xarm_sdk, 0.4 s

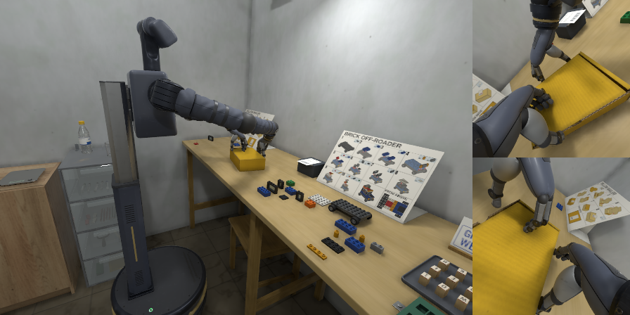R 651 -7 60, 0 0 -100, 26 96 0, 96, tips 15 -12 123, 21 106 124, 4 106 125, -12 107 122, -28 104 102. L 532 77 89, -9 1 -100, -97 21 9, 59, tips 15 -10 124, 21 -85 125, 4 -82 125, -12 -85 122, -28 -87 110. Base. Camera -91 -1088 477, 44 84 -32, 89 -46 3
right.set_servo_cartesian([651.4, -7.0, 59.6, 179.8, -0.2, 164.7])
right.set_gripper_position(850)
right.move_thumb(14.5, -12.2, 122.9)
right.move_index(20.6, 105.9, 124.1)
right.move_middle(3.8, 106.1, 125.1)
right.move_ring(-12.4, 107.0, 121.7)
right.move_little(-28.4, 104.2, 102.4)
left.set_servo_cartesian([531.8, 76.5, 88.8, 175.0, -0.3, -102.1])
left.set_gripper_position(520)
left.move_thumb(15.3, -9.8, 124.4)
left.move_index(20.7, -84.8, 125.1)
left.move_middle(4.4, -82.2, 125.2)
left.move_ring(-12.1, -84.7, 121.9)
left.move_little(-27.8, -87.3, 109.6)
base.move(0.0, 0.0, 0.0)

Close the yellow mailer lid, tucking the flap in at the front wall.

right.set_servo_cartesian([663.2, -15.7, 93.0, 177.5, 1.2, 157.1])
right.set_gripper_position(638)
right.move_thumb(15.4, 4.8, 123.9)
right.move_index(20.5, 90.5, 125.9)
right.move_middle(3.8, 92.0, 125.2)
right.move_ring(-12.3, 93.8, 121.8)
right.move_little(-27.1, 92.6, 108.3)
left.set_servo_cartesian([535.9, 83.5, 106.0, 175.6, -0.7, -106.9])
left.set_gripper_position(294)
left.move_thumb(15.3, -23.1, 124.5)
left.move_index(21.0, -71.6, 125.2)
left.move_middle(4.3, -68.8, 125.4)
left.move_ring(-12.1, -71.1, 122.0)
left.move_little(-27.8, -76.3, 109.6)
